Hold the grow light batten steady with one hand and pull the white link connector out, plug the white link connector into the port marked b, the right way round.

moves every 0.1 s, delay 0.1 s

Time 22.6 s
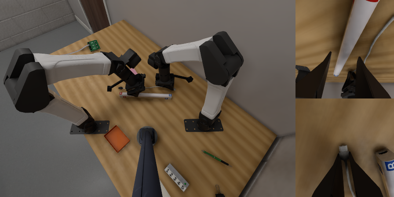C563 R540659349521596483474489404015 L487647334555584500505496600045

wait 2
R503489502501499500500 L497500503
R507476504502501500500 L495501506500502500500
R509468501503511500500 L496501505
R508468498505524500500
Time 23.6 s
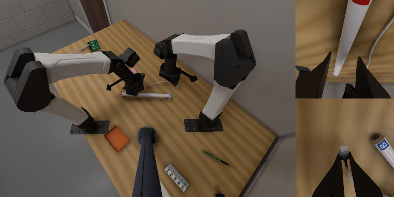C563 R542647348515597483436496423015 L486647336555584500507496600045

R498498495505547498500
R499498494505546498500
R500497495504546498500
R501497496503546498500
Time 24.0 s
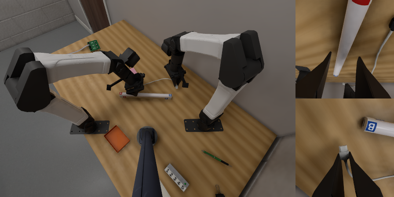C563 R541647346507598483402503478015 L486647336555584500507496600045

R502498498503546499500
R502499499502546499500
R502499502502546499500
R503499503501547499500
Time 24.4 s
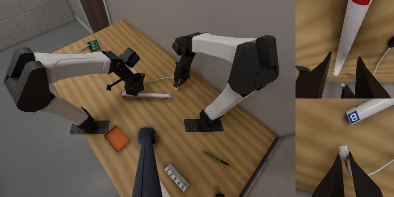C563 R542646346499599485409505540014 L486647336555584500507496600045

R504500499500546499500
R504501494500544500500
R503504487500539500500
R502507483499534500500
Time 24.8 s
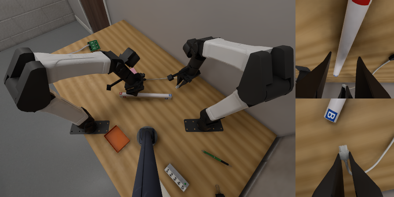C563 R543647345492599488451506587014 L486647336555584500507496600045

R502510481499531501500
R503510481499528501500
R503509483499522501500
R502507488499515500500
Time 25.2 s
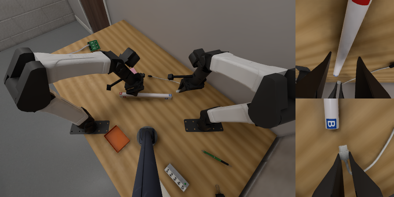C563 R544650338488599492492507599014 L486647336555584500507496600045

R501504493499508500500
hold
hold
hold
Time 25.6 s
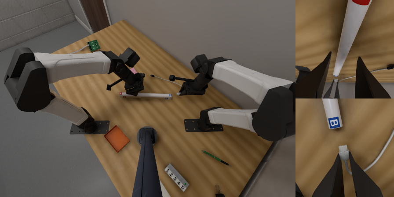C563 R545652336486599493506508599014 L486647336555584500507496600045

hold
hold
hold
hold
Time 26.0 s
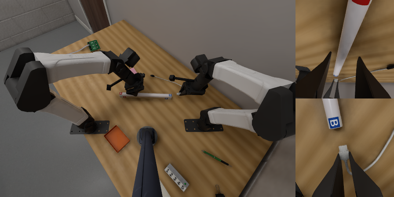C563 R545652335487599493506508600014 L486647336555584500507496600045

hold
R495507496498500502500 L510502499500499500500
R490514494496500503500 L520505498501499500500
R488517494496500503500 L521512498501499500500
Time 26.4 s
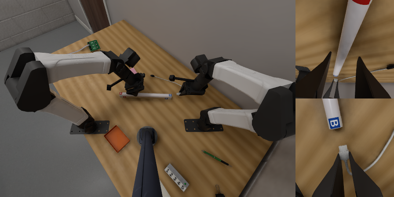C563 R544653335486599493506508599014 L487648336555584500507496600045

R488514496497501502500 L516517497
R490511497 L510518498500499501500
R492508498 L505516498
L502511499
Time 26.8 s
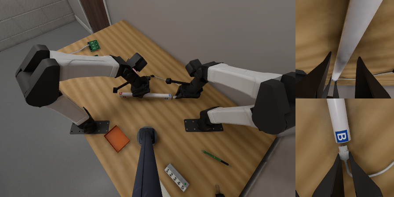C563 R540658333483598488506513599014 L493653335554584501506495600045

hold
L500503499500500500500
L500502499500500500460
L499502499500500500460
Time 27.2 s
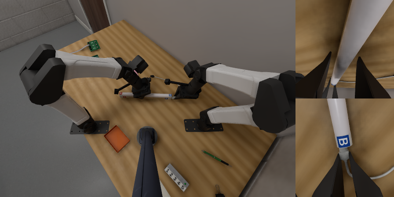C563 R539659333483598488506513599014 L494655335554584501506495600045

L500501500500500500460
hold
hold
hold
R497501502500500501500
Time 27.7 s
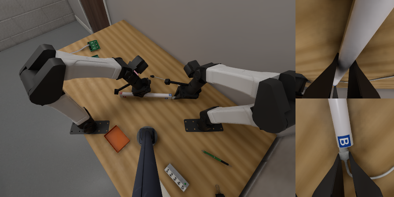C563 R539659333483598488506513599014 L494655335554584501506495600021

R496500504
R496500505501501501500
R495499506502501502500
R493498507502500503500
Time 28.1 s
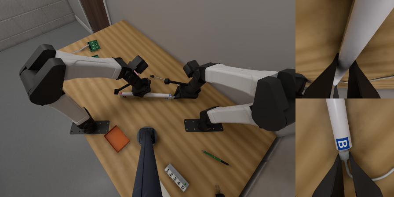C563 R538659334482598489506513599014 L494655335554584501505495600021

R492498507502500504500
R492497508
R492497508
hold
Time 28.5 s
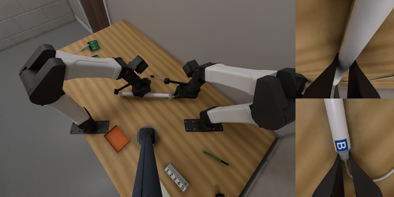C563 R538660334482598488506513599014 L494655335554584501505495600021

hold
R493497506502500504500
R493497505501500503500
R492496506502500504500
R492496508504500505500
R490495509
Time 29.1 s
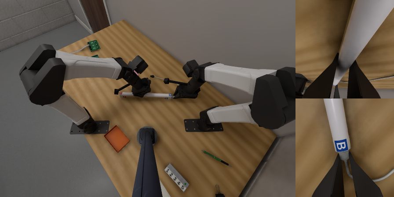C563 R538660334482598488507513599014 L494655335554584501505495600021

R489494509505499506500
R489494510
R489494510505500506500
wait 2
R492495507503500505500
R493496506502500504500
R492496507
R491495508503500505500
R489494509504500506500
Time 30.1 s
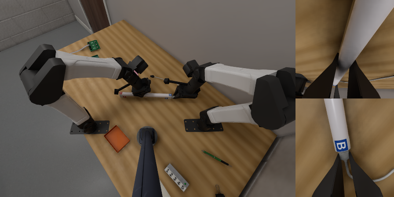C563 R538660335482598489506513599014 L494656335554584501506495600021

R489493509504500506500
R489493509
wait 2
R480490511505499510500 L487517487495500507500
R470485513505499516500 L474533473490500514500
R459477517507498522500 L459547461485501521500
R446468522510496530500 L448558451480501526500
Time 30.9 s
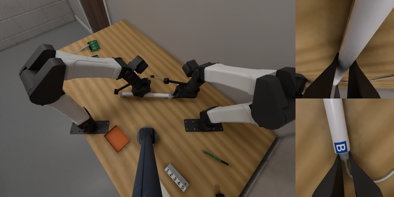C563 R537659334481597488506513599014 L494656334554584501506495600021

R436459526513494536500 L456557453481502522500
R428450530515493542500 L470551459483504517500
R423443532517492547500 L479546461484505512500
R420437534518492550500 L486544461484506509500
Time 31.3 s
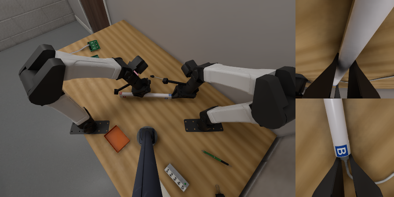C563 R535659334478597487505514599014 L494657333554584499506497600021

R417433536519491552500 L491543461484506508500
R416432537520491553500 L493542462485507507500
R419435537519491551500 L490543461484506508500
R424440536519492547500 L484545460483506511500
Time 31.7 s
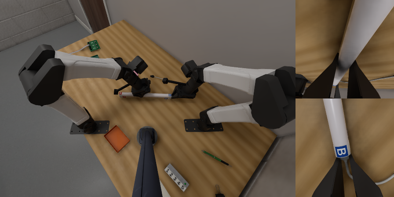C563 R534659333477596486505515599014 L494657333554584500506496600021

R433449534517494541500 L473549458482504516500
R444460531515495534500 L464550457482503520500
R458471525512497525500 L466543465485501519500
R473482519508498515500 L472533475489500515500
R487491511505499507500 L487515489495500507500
R499498504502500501500 L499501500500499501500
R500499501501500500500 L502499501501499499500
R499499500 L503499501
hold
R499498499500499500500
L503499500
hold
R500499499 L501500500500499500500
R505503497499500497500 L491505497499498504500
R510506494497500494500 L481509493498497509500
R512507492496500492500 L476512491497497512500
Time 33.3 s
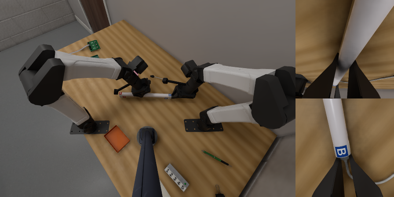C563 R536660335481598489507512599014 L493656334553584502505495600021

R513506491 L473513493
R506503495498500497500 L486506495499499506500
R498500499499499501500 L498501497500500501500
R498500499499500501500 L499500498500500500500
R499500500500500501500 L498500499
hold
L499500498
R499500500500500501525 L499500499500500500525
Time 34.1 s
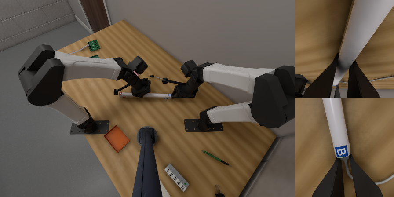C563 R536660335481597489506513599014 L493655334554584502505494600021

R499500500
hold
hold
hold
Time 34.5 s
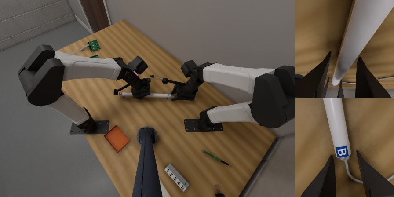C563 R536660335480597488506513599039 L493655334554584502505494600046

hold
R500499500 L499498499
R502492502 L499491501
R504482503501500500500 L499481502500501499500
R505471505 L497471502
R507465504 L494464501
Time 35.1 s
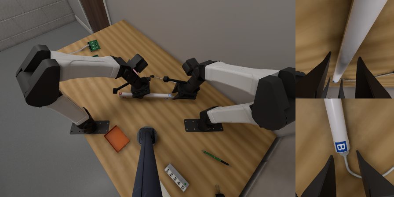C563 R537656335481597489506513599039 L493651335554584502505495600046

R509464501 L491464499
R508469498500499500500 L491469498
R506478497 L492478498
R504485498 L495484498
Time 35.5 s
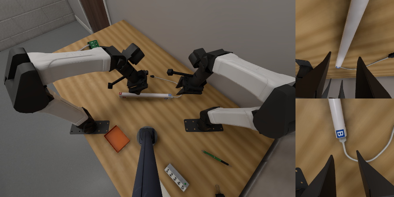C563 R540643336481597489506512599039 L489639334554584502505495600046

R503492499 L497491499
hold
hold
L500496501501500499500
hold
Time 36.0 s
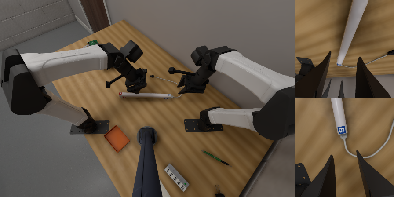C563 R541641335481597489506513599039 L488636334554584502505495600046

L500497501
hold
hold
hold
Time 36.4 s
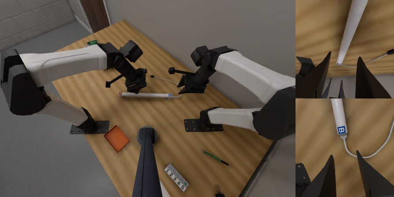C563 R541641335481597488506513599039 L488636334554584502505494600046

hold
hold
hold
hold
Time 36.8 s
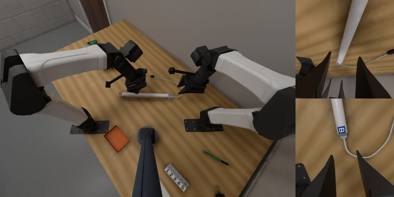C563 R541641335481597489506513599039 L488636334554584502505494600046

hold
hold
hold
hold
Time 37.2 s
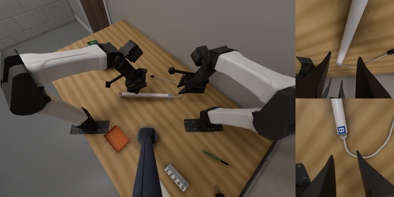C563 R541641335481597489506513599039 L488636334554584502505494600046

done
